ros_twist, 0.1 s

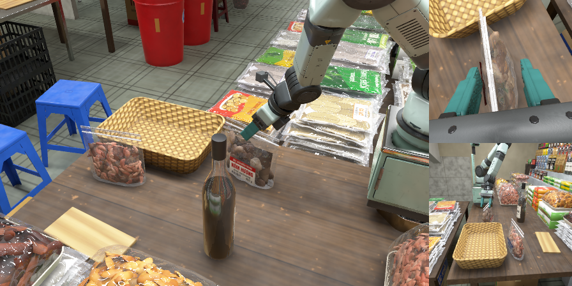R 29 -451 156, -15 -55 -82, -96 27 0, 54. Camera 874 -191 757, -74 -33 -59, -40 91 0

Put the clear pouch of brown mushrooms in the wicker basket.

twist: {linear: {x: 0.032, y: -0.003, z: -0.022}, angular: {x: 0.00, y: 0.00, z: 0.00}}
gripper: {position: 0.051}
